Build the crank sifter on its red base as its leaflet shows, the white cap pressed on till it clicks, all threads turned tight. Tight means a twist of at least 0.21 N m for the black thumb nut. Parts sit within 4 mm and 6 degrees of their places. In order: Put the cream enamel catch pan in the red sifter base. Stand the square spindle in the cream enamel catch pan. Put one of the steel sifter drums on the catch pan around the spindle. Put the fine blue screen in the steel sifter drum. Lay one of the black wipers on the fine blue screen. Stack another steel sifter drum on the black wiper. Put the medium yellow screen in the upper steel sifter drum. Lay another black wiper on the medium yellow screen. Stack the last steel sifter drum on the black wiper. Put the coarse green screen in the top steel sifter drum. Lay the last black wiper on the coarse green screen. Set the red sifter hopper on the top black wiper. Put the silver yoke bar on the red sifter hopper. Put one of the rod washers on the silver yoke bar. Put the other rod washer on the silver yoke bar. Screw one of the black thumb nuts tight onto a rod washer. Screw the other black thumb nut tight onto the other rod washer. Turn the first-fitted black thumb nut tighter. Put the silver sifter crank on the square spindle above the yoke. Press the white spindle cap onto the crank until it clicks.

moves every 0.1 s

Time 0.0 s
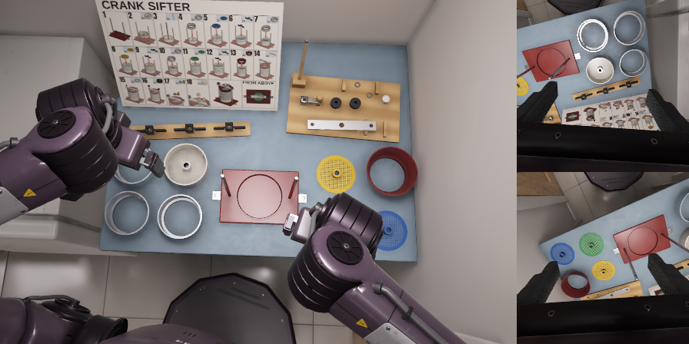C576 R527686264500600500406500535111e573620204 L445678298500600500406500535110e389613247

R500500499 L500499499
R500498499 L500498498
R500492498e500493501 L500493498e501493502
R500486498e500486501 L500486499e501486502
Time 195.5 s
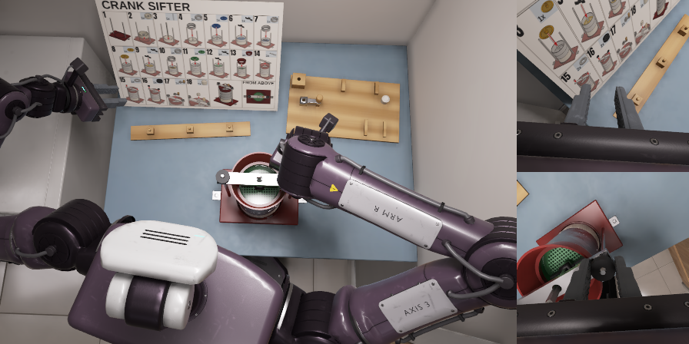C576 R520725300500600501587501451029e577639252 L416748359552578535557500418029e348707269

R500499496499557500500e500502503
R500499496499558500500e502504505
R499499496499558500500e497497500
R499499496499557500500e497496499
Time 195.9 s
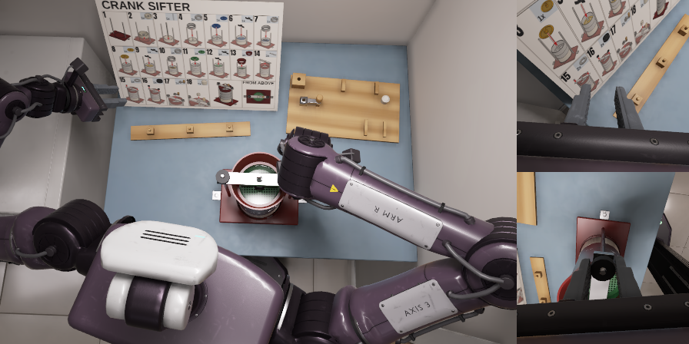C576 R521725300500600501505501400029e577639252 L416749359552578535557500418029e348707269

R499499497500557500500e500502503
R499499497500557500500
R499499497500557500500e498498500
R499499498500558500500e496495498
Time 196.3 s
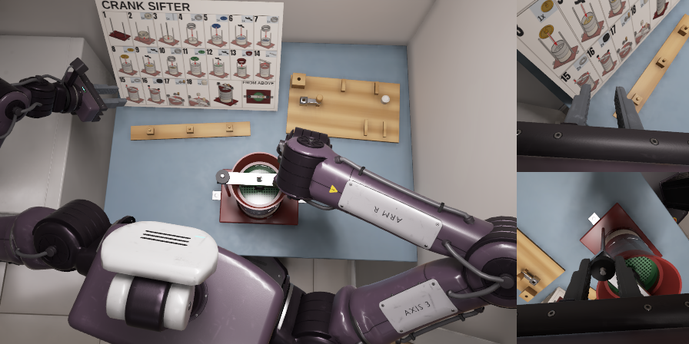C576 R520725300500600500426501433029e577639253 L416748359552578535557500418029e348707269

R499499498500558500500
R500499498500555500510e503504504
R500499498500542501508
R500499498500523500500
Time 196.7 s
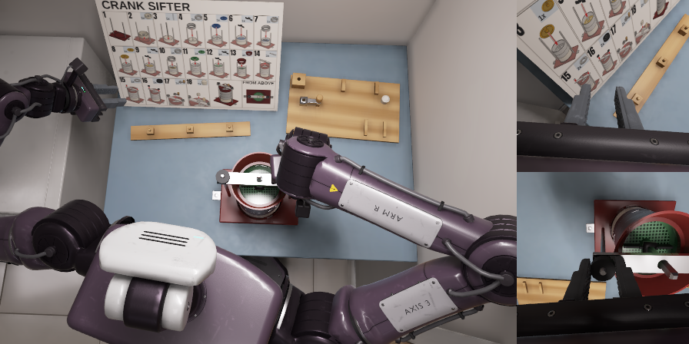C576 R520725300500600500400500498029e578641253 L416748359552578535557500418029e348707269

R500499498500489500500
R500499498500458501500e497495497
R501500498500445500500
R501500499500442500500e495494497
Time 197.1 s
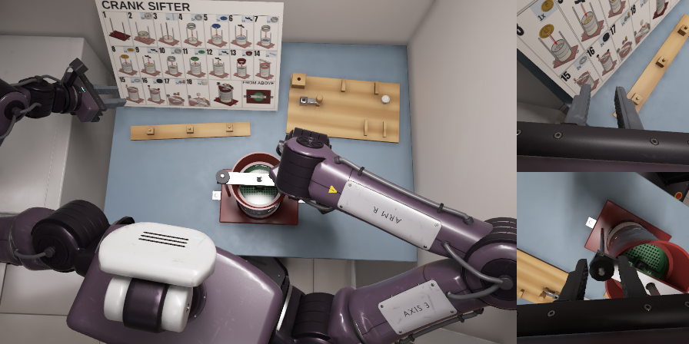C576 R520725300500600500420500440037e577639253 L416748359552578535557500418029e348707269

R500500499500442500500
R501499499500443500500e495493496
R501499498500442500500
R501500498500442500500
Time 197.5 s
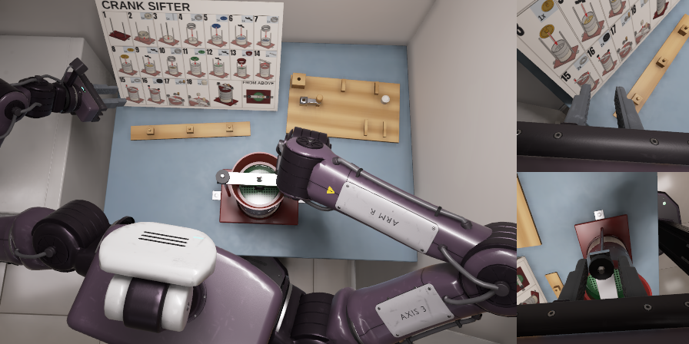C576 R520725300500600500497500400037e576637251 L416748359552578535557500418029e348707269

R501500499500443500500e495493496
R500499499500443501500
R500499498500443501500e495493495
R501500498501443500500
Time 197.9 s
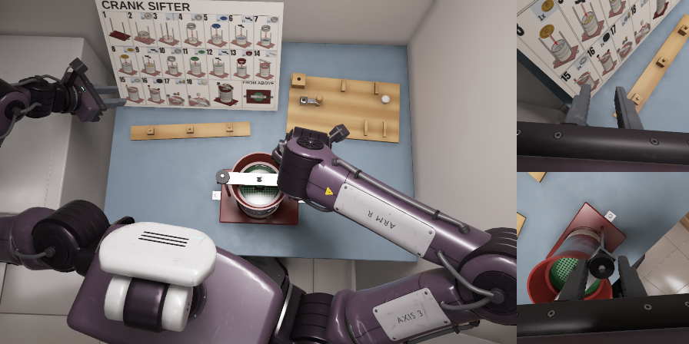C576 R520725300500600499567500426037e574634249 L416748359552578535557500418029e348707269

R501500499501442500500
R501499499500442500500e499500501
R500499499500442500500
R500500499500443500500
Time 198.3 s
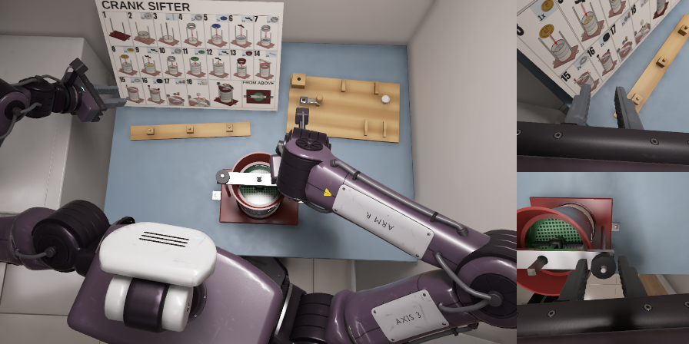C576 R520725300500600500599500517037e573633248 L416748359552578535557500418029e348707269

R501500499500443500500
R501499498500442501500e503502502
R501499498500442501500
R501500499500443500500
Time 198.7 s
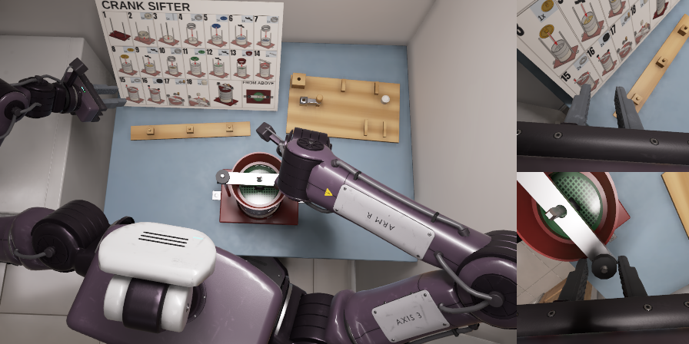C576 R520725300500600500549500587037e573632248 L416748359552578535557500418029e348707269

R500500499500443500500e500501502
R500499498500442500500
R501499499500442501500
R501499499500442501500e501502502
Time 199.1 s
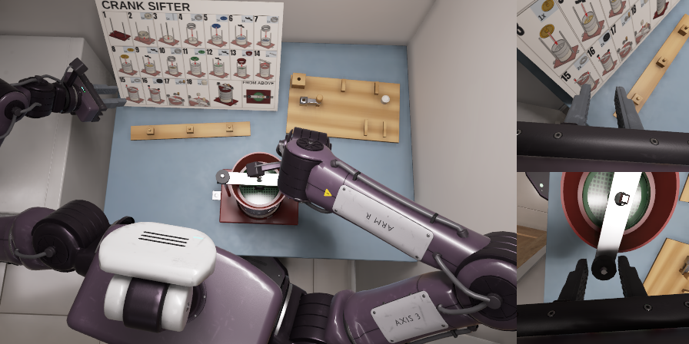C576 R520725300500600500473500596037e572632247 L416748359552578535557500418029e348707269

R501500498500443500500
R501500498500445500463
R500500499500457500500
R500500499500472500500
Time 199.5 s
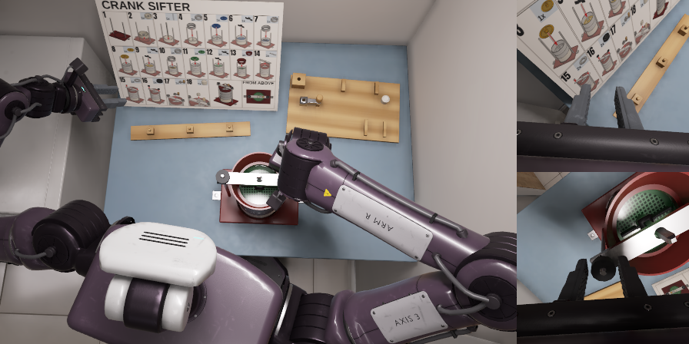C576 R520725300500600500410500544037e572632247 L416748359552578535557500418029e348707269

R501499499500487500500
R501499498500496500500
hold
hold
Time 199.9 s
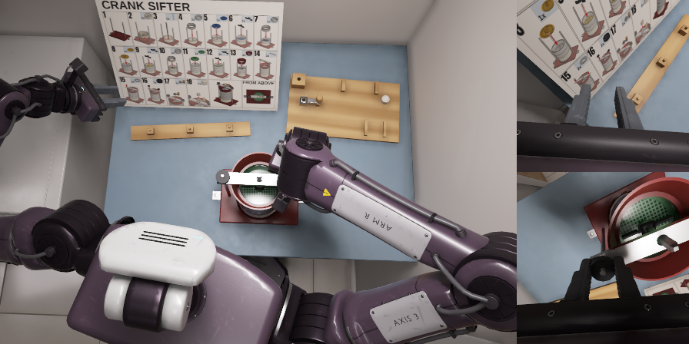C576 R520725300500600500407500537028e571631247 L416748359552578535557500418029e348707269

hold
hold
R501499498501525500500
R501499499501550500500e504505504
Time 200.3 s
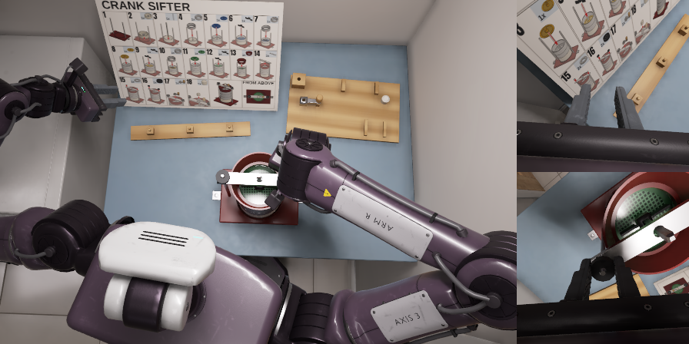C576 R520725300500600500414500551028e572632247 L416748359552578535557500418029e348707269

R501499498500557500500
R501499498500558500500
R502499498500559500500e504506505
R502499498500558500500
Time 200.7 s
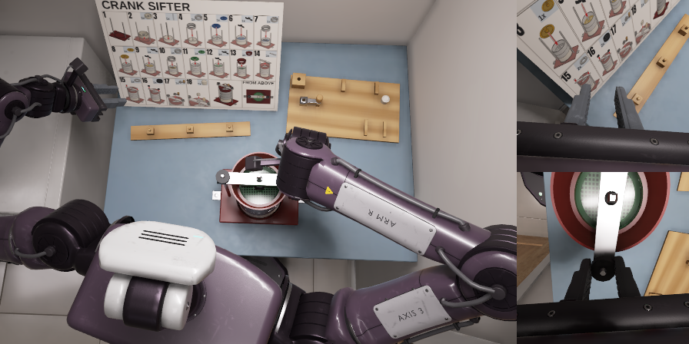C576 R520725300500600500496500600028e574635249 L416749359552578535557500418029e348707269

R502499497500558500500
R502499497500559500500e503505505
R502499497500559500500
R502499496500558500500
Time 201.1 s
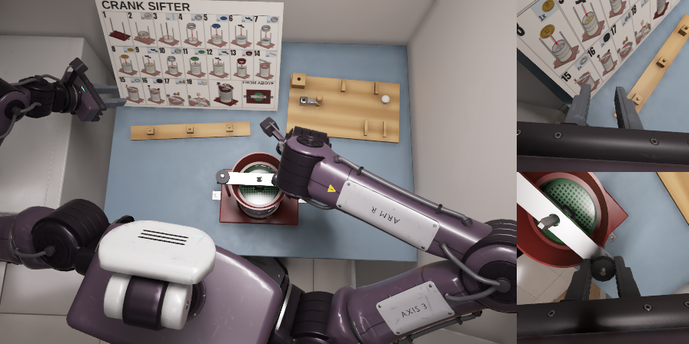C576 R520725300500600501575500566028e577638251 L416748359552578535557499418029e348707269

R501499496500558500500e502505505
R501499496499558500500e501503505
R501499496499558500500e502505506
R501499495499559500500e498499501
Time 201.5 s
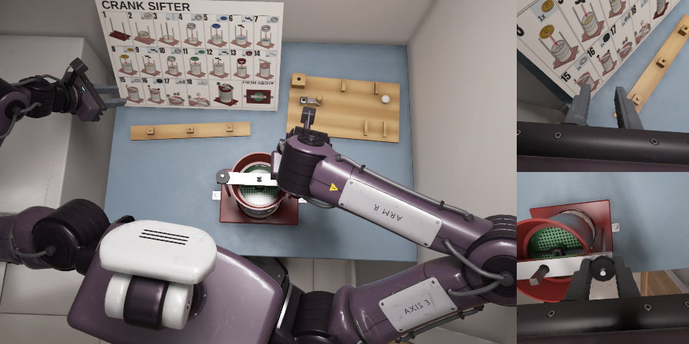C576 R520725301500600501599500483028e578640253 L416749359552578535557500418029e348707269

R500499495499558500500e497496499
R500499495499558500500e499501502
R500499496499558500500e501503504
R499499496499558500500e497497500
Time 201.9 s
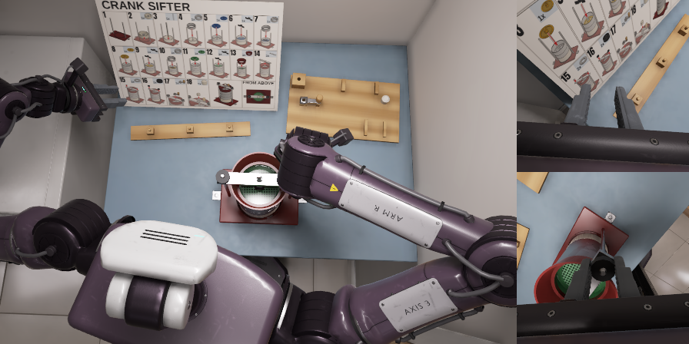C576 R521725300500600501549501413028e578640253 L416748359552578535557500418029e348707269

R499499496499558500500e497497500
R499499496500558500500e501502504
R499499497500558500500e502503504
R499499497500558500500e498497499
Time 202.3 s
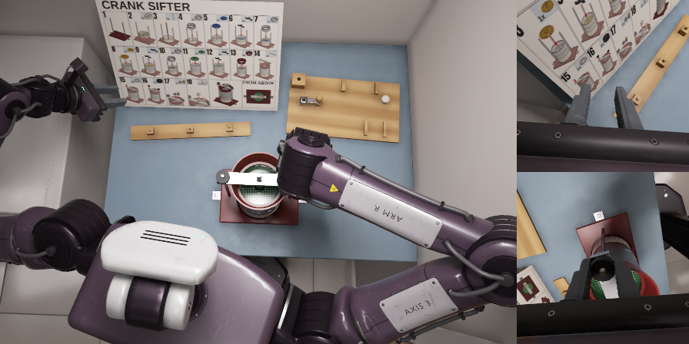C576 R521725300500600500463500407028e578640253 L416748359552578535557500418029e348707269

R499499497500558500500e498498499
R499499498500558500500
R499499498500558500500e503505505
R499499498500556500510
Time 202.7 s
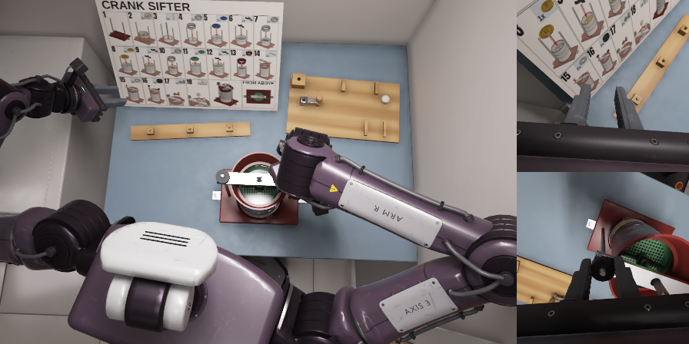C576 R520725300500600500408500460028e578640253 L416748359552578535557500418029e348707269

R500499498500543500500e502503503
R500499499500524500500
R500499499500489500500
R500499499500457500500e497496498
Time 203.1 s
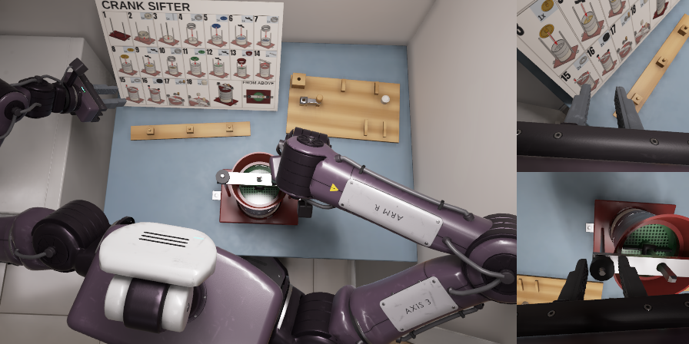C576 R520725300500600500402500480038e579641254 L416748359552578535557500418029e348707269

R501500498500445500500
R501500498500443500500e496494496
R501500498500442500500
R501499498500442500500e496493497
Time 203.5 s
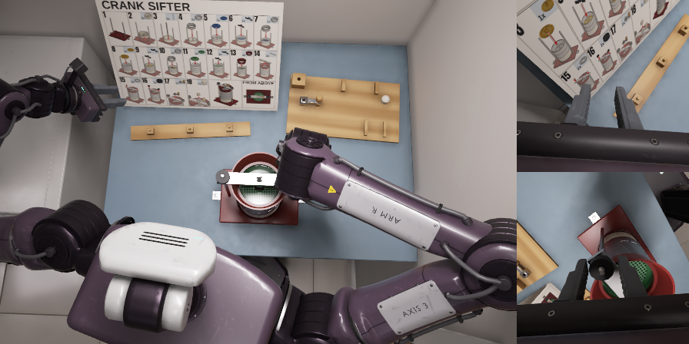C576 R520725300500600500454500411038e577639252 L416748359552578535557500418029e348707269

R501499499500442500500
R500499499500442500500e495493497
R500500498500443500500
R501500498500443500500e495493496
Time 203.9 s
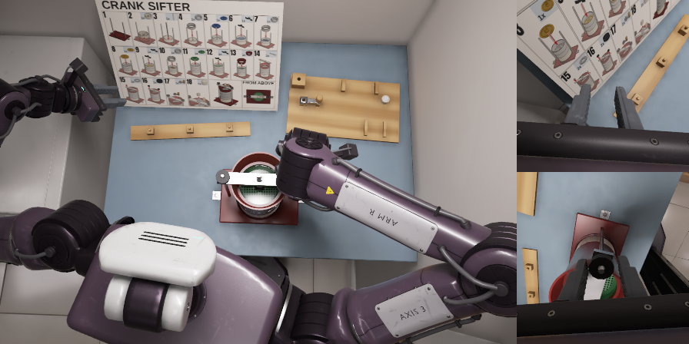C576 R520725300500600500539500408038e575636251 L416748359552578535557500418029e348707269

R501500499500442501500
R501499499500442501500e495493495
R501499499500442500500
R500499499501442500500
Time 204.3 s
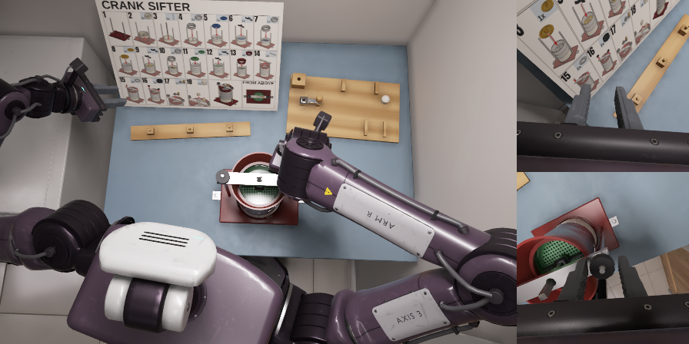C576 R520725300500600500596500473038e573633249 L416748359552578535557500418029e348707269

R500500498501443500500
R501500498500443500500e500501501
R501499499500442500500
R500499499500442501500
